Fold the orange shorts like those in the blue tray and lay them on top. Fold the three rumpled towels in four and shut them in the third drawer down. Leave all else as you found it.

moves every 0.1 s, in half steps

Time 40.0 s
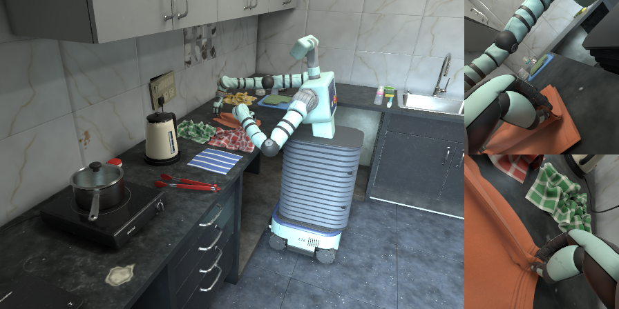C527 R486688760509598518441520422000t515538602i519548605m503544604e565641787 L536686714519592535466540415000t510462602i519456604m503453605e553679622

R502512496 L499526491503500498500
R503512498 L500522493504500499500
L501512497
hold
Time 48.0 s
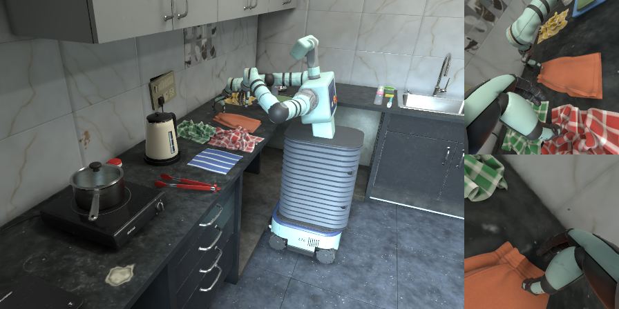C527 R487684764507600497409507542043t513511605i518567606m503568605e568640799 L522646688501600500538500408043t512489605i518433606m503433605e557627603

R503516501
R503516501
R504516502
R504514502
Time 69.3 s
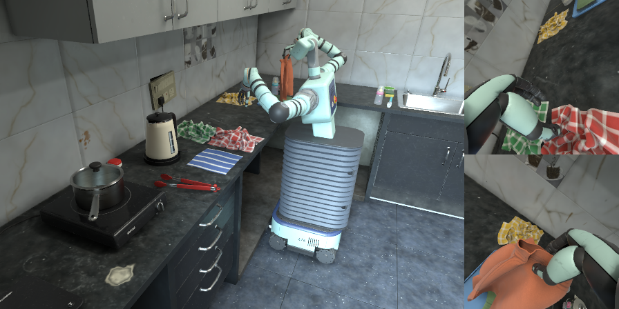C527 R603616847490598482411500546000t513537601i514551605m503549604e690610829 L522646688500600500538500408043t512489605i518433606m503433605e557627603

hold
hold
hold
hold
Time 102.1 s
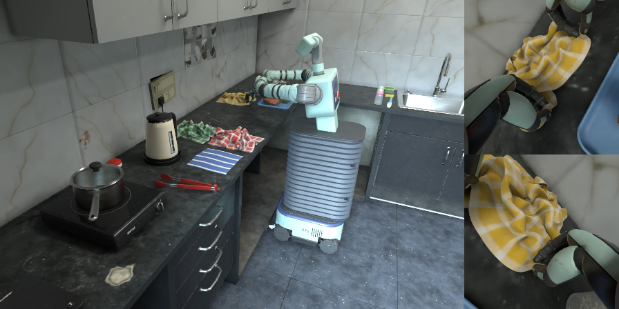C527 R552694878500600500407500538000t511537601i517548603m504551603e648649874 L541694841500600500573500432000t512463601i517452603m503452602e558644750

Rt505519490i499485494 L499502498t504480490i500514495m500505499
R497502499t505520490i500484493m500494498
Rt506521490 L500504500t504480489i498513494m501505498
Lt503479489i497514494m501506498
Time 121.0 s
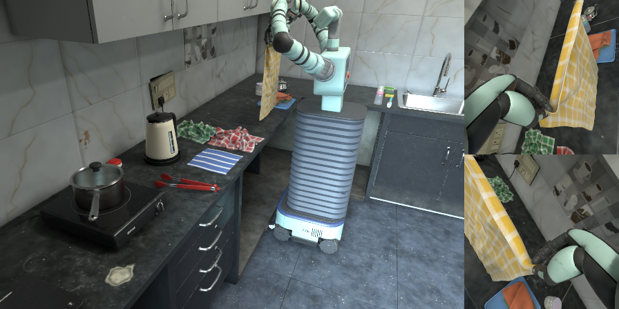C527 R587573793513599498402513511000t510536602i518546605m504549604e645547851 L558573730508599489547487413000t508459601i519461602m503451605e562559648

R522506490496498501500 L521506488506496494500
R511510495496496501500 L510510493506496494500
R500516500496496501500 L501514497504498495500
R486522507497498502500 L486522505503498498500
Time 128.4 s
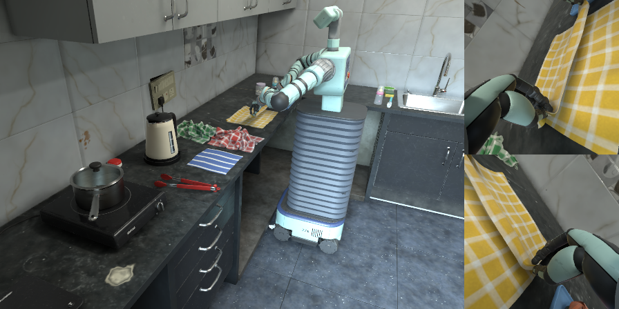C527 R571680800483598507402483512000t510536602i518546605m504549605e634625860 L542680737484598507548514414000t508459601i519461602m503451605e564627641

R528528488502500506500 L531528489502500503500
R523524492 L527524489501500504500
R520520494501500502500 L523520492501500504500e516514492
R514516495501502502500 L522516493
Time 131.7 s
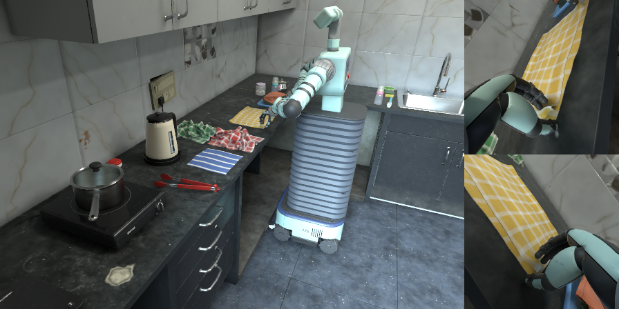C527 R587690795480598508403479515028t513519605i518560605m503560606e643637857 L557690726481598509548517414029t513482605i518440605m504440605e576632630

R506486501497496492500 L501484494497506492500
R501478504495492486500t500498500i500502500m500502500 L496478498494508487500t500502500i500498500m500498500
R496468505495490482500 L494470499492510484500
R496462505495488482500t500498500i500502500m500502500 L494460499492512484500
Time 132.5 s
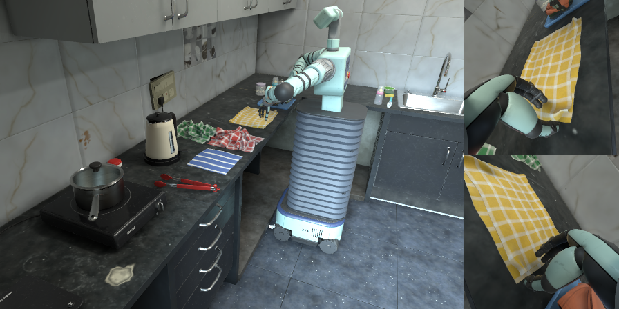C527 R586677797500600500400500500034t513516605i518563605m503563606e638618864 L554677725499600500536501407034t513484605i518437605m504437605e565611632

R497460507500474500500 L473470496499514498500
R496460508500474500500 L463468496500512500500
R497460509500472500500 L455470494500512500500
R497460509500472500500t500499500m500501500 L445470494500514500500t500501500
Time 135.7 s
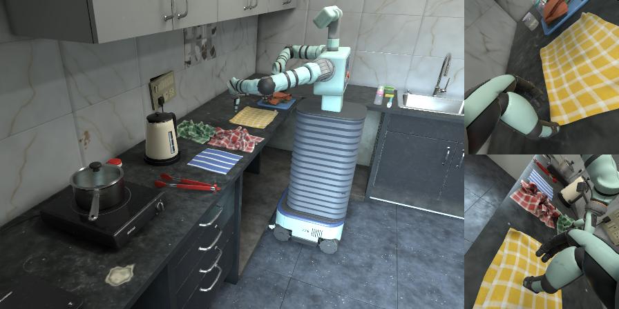C527 R564662761500600500431500428036t512515605i518564605m503564606e607602847 L513672741500600500493500400036t513485605i518437605m504436605e548612658

R481510447498488501500 L495512518498508501500
R481510450500486500500 L497512514499508503500
R482512452500486500500 L498514511501508502500
R484512451498488501500 L500514510
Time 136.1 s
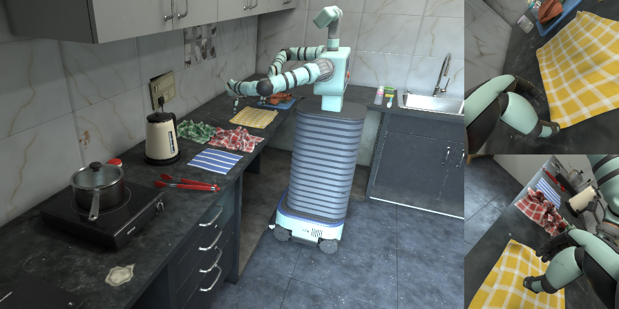C527 R559665750501600500438501421036t512515605i518564605m503564606e599605836 L512676744500600500487500401036t513485605i518437605m504436605e547616663

R484514451499488503500 L500514507
R484520451499488503500 L501514509498502501500e495506518
R482528449498490501500 L501514509e495506518
R482538449498492501500 L501516509e498512516
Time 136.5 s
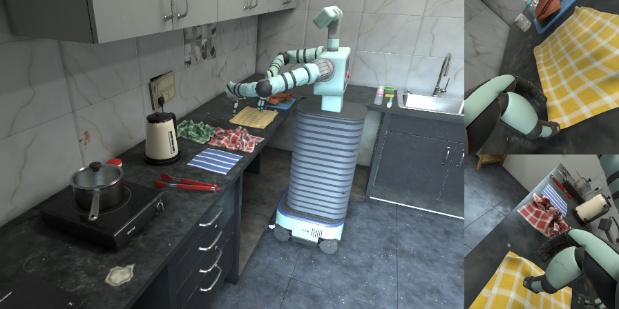C527 R554671738500600500445500416036t512515605i518564605m503564606e594609825 L511680745500600500486500401036t513485605i518437605m504436605e547617665

R483546454499492503500 L502518506500502500500
R487546463499492503500 L502518506
R492544474498492501500 L502518506
R497538485 L503518505
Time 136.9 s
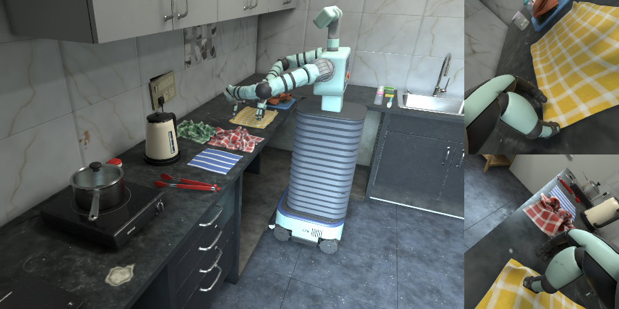C527 R551682730500600500451500413036t512515605i518564605m503564606e592617815 L511685746500600500485500401036t513485605i518437605m504436605e547621668

R500534493 L502518503500502500500
R502532499 L502520503
R503526501 L502518503
R503514501 L504510502
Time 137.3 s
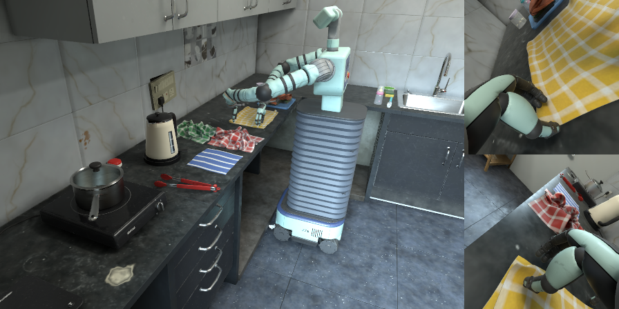C527 R551689730500600499451499413036t512515605i518564605m503564606e593622812 L511690747501600500484500401036t513485605i518437605m504436605e548624670

L503500501
hold
R503496501
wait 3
R504496502 L504494502
hold
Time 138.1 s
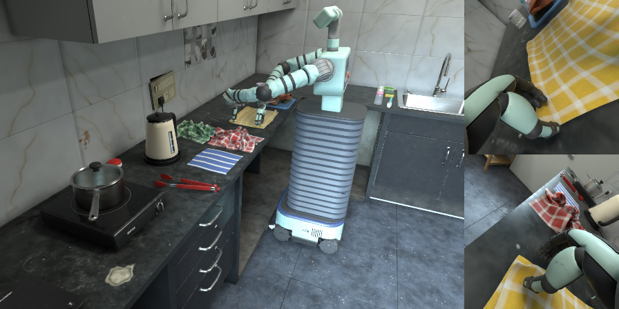C527 R550689730500600499451499413036t512515605i518564605m503564606e593622812 L511690747500600500484500401036t513485605i518437605m504436605e548624670

hold
hold
R503500501 L501502502
R503508501 L501510502
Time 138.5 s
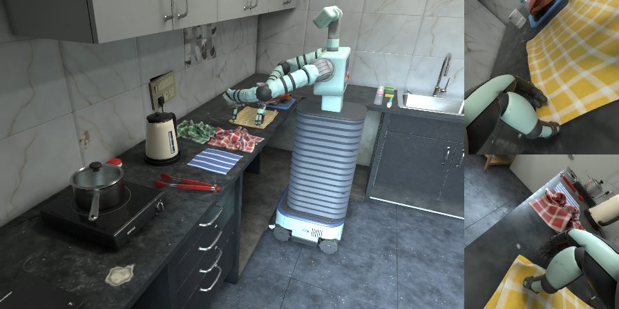C527 R551690730500600499451499413036t512515605i518564605m503564606e593623812 L511691747500600500484500401036t513485605i518437605m504436605e548624670

R504512502 L503514501
R504508502 L503514501
R503502501 L503512501
R503502501 L504510499i500499500
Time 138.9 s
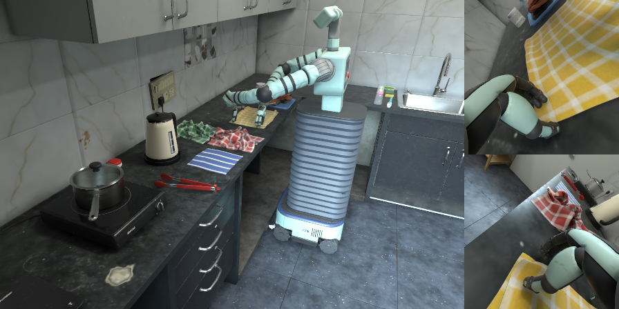C527 R551692730500600499451499413036t512515605i518564605m503564606e594624812 L511693747500600501484501401035t513485605i518437605m504437605e548626672

R503502501 L504508499
R501502502 L502504499m500498501
R501504502
Li501498501
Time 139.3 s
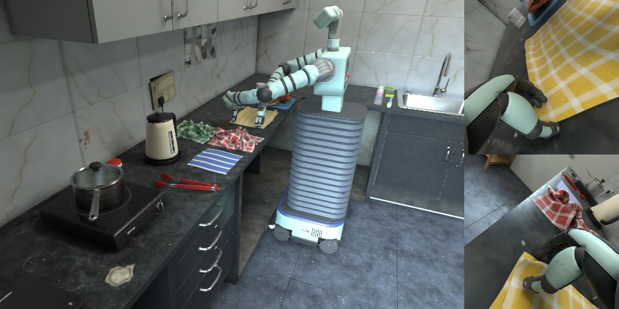C527 R551693730500600499450499413036t512515605i518564605m503564606e594625812 L511693747500600501484501401036t513485605i518437605m504437605e548626672

R503502501 L504502499
hold
Li500498500
R501500502 L503504501498502501500
Rt501503500i500498500m500498500 Lt500498500i500501500m500501501
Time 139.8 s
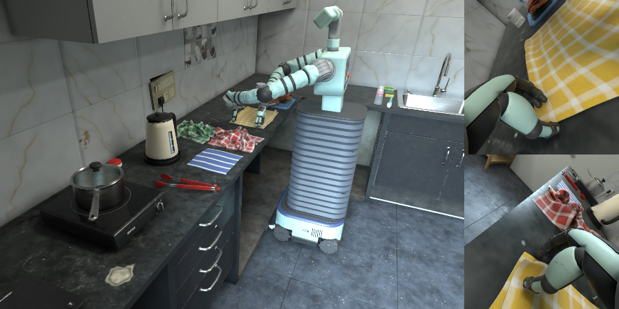C527 R551693730500600500450500413036t513514605i518564605m503564606e594625811 L511693747500600501484501401036t513485605i518436605m504436605e548626671

R502502503t501508499i499495499m500496499 L504502502t500496499i500503500m500501500
Rt501517497i499489498m500494498 Lt501488498i500507499m500503499
R505500504t502526493i499484496m500491497 L502502503t502480495i500513497m500506498
Rt502527490i500483495m500490497 L504502502t503473491i499519495m500509498
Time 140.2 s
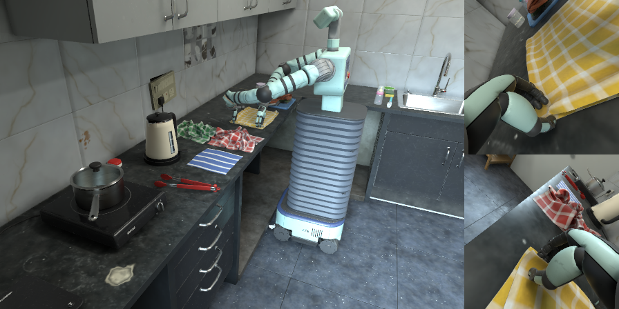C527 R551694731500600500451499413007t514533601i517550603m503556603e594625812 L511693748500600500484500401015t514471602i518445604m504442604e548626672

R504500502t502518493m500491498 L504502502t502477491i499517495m500509498
Rt501508497i500493498 Lt501485494i499512496m500508499
R505498504t500504499i499494499m500497500 L504500502t500491497i500508498
R503500505t500505499m500497500 Li500509498
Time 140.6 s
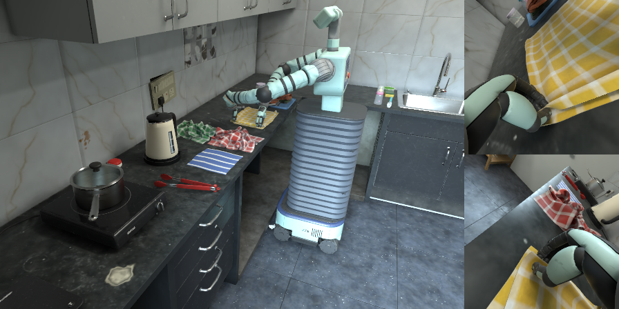C527 R551694731500600499451499413000t514537600i517549603m503551603e595625813 L511694748500600500484500401000t514462600i517451603m504449603e548627672

R503500505t500503500 L502502503t500493498i500508498m500503500
R503502505t501507498i500492497m501495499 L503504505t500491497i500510497m500504500
R503502505t501505499i500492498 Lt500492498i500508498
R503502505t501512495i500488496m501493498 L502504503t501487494i500512495m500505498
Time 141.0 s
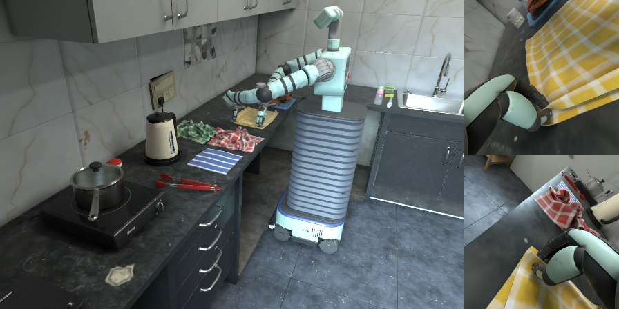C527 R552694731500600499450499413000t514537601i517549604m504550604e595625813 L511693749500600500484500401000t514463601i517452604m503450604e548627673

R503502505i500487495 L503504505i500512495m500505498
R503504505t502517492i499484493m500492497 Lt502482491i499515493m500507497
R503502505t502518491i499483493m500491497 Lt502481490
R504502507m500491496 L502504503i499516493m501507497
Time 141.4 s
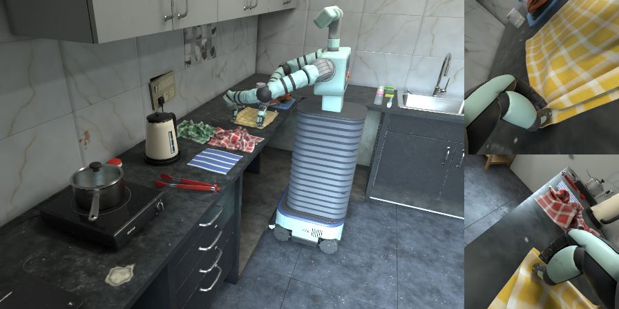C527 R552694732499600499451499413000t512537601i514549604m504549604e595625814 L511694749500600500483500401000t513463601i514452603m503452603e548627673

Rt504519490i503482492m500491496 L503504505
Rm500491496 Lt503481490
hold
R504502502 L503502501i503516493
Lm500507497
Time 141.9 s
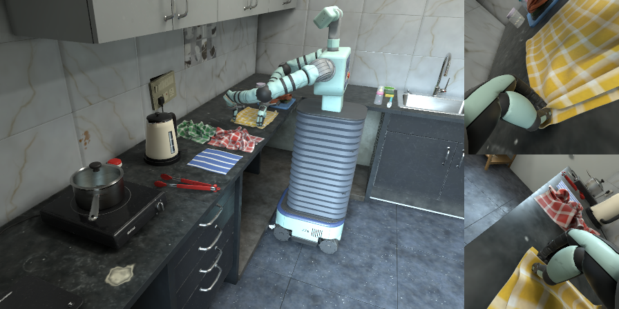C527 R552694732499600499450499413000t513537601i516548605m503549605e595625814 L511693750500600500483500401000t514463601i514453604m504452603e548627674

Ri500482492m501490496 L503504501
hold
hold
Rt502520489
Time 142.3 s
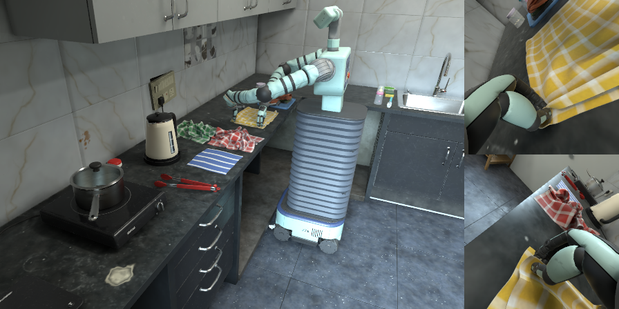C527 R552693732499600499450499413000t514537601i521547605m505548605e595625814 L511693750500600500483500401000t514463601i514453604m504452603e548627674

Rt502521489
Rm499490495
hold
Ri495483492
hold
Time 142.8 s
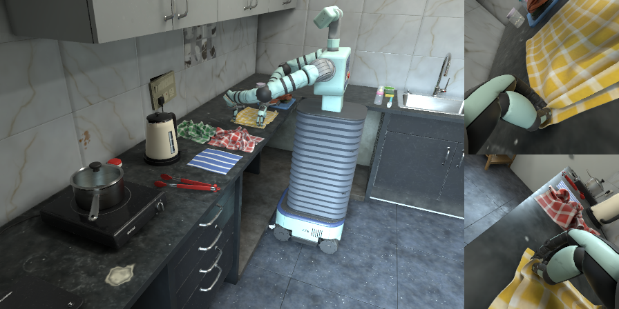C527 R552694732500600499451499413000t513538601i521545604m502548604e595625814 L511693750500600500483500401000t514463601i514453604m504452603e548627674

Rt503521489
hold
Rm502490496
Ri496484492
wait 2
Ri499483491
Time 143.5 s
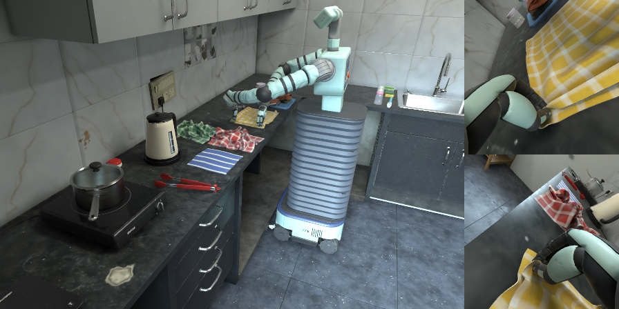C527 R552693732499600499451499413000t512538601i517546604m504548605e595625814 L511693750500600500483500401000t514463601i514453604m504452603e548627674

hold
R503500501 L503500501
R505490504 L502492503
R506480506 L503482505
R506472506 L504472507t503480490
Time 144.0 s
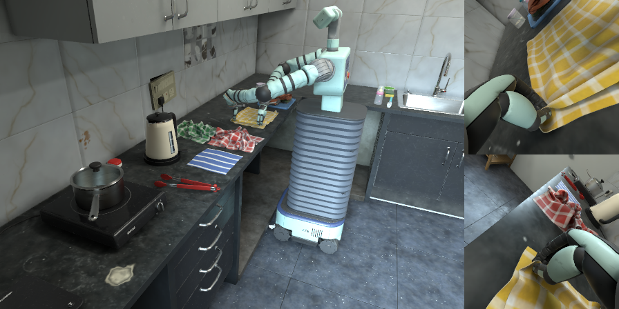C527 R552691733500600499451499413000t512538602i517546604m504547605e595624816 L511691751500600500483500401000t514463601i514452604m504452604e548626673

R506470506m500490495 L506468508
R506472506 L507470507i503517493
R507472507 L506472506m500507497
R506472506 L504472507t503480489i503518492
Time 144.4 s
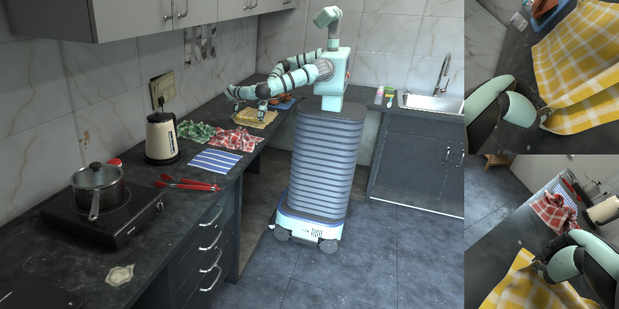C527 R553685734499600499451499413000t512538602i517546604m504547605e594620818 L512685752500600500484500401000t513463602i514452604m503452604e547623672

R504476507 L503474508t503479489m500508497
R503484505 L503484505
hold
Li500519491m501508496
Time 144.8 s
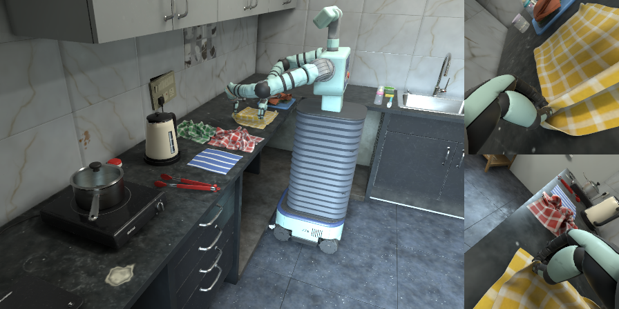C527 R553683735500600499451499413000t512538602i517546604m504547605e594618820 L512683753500600500483500401000t515462602i516452605m503453604e546621672

Lt501478488
hold
hold
hold
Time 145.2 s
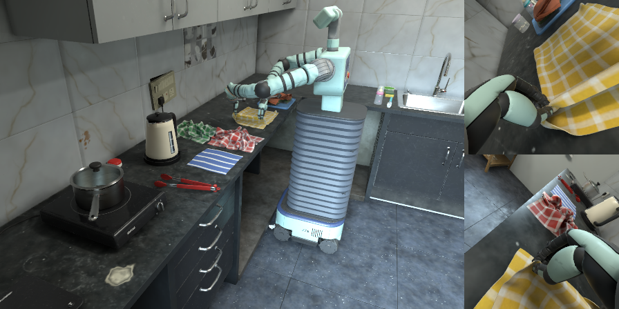C527 R553683735500600499451499413000t512538602i517546604m504547605e594618820 L512683753500600500483500401000t517462602i519452605m504453604e546621672

hold
hold
R502510496 L501504497
R502522492 L501512494
R500524493 L501514494
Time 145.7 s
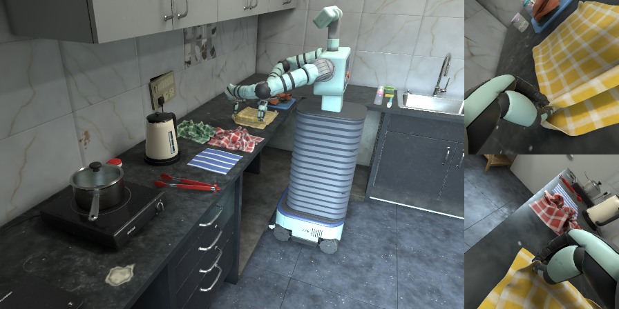C527 R553686734500600499451499413000t512538602i517546604m504547605e594620818 L512685752500600500483500401000t517462602i519452605m504453604e546622672

R500522493 L499514496
R502520492 L499514496
R503516493 L501514494
R501510494 L501514494t500478488
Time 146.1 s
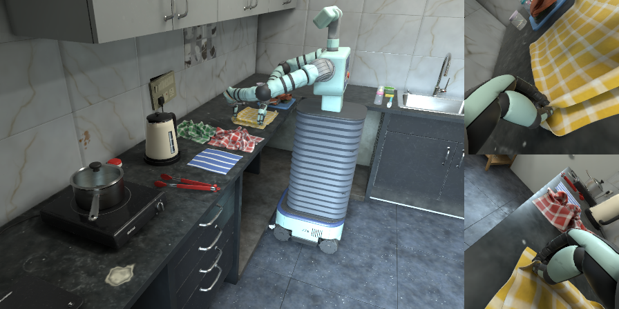C527 R552691732500600499451499413000t512538602i517546604m504547605e595624815 L511689751500600500483500401000t517462602i519452605m504453604e547624672

R500504493i499483492 L501514494
R499500496t503515493i499487494m500493496
R499498496t502501500i500497499m500499499 L503500501
R501498494t501490502i501506500m500504500
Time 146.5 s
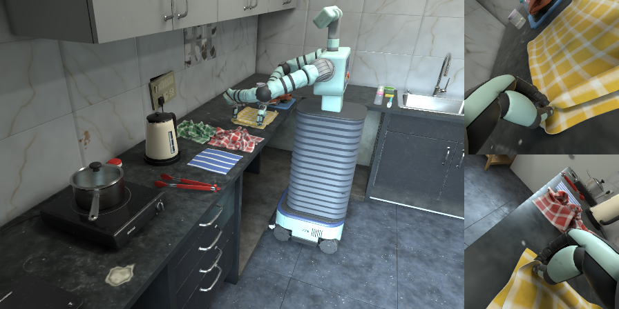C527 R552692731500600499451499413000t511537602i516546605m504548605e594624813 L511691750500600500483500401000t517462602i519452605m504453604e548626673

R501496494t502490503i502505501
R499496496t502485503i501510501m500509501
R499496496t500493502i500505501m500504501
R501496497t500492500i500507500m500507500
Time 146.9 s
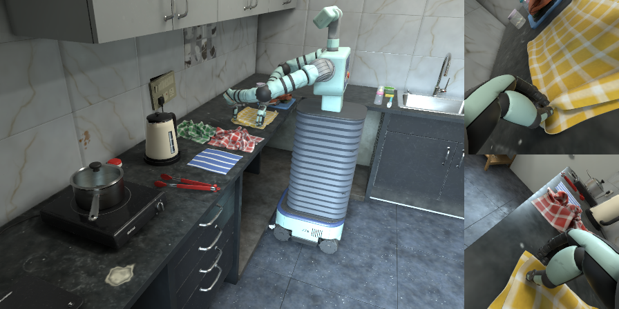C527 R551692729500600499451499413018t513523605i518555606m504555606e594624812 L511691750500600500483500401000t517462602i519452605m504453604e548626673

R501496497t500500499i500501500m500501500
R501496494t500495500i500505500m500505500
R501496494t500499500i500501500m500501500
R499496496t500493500i500507500m500506500
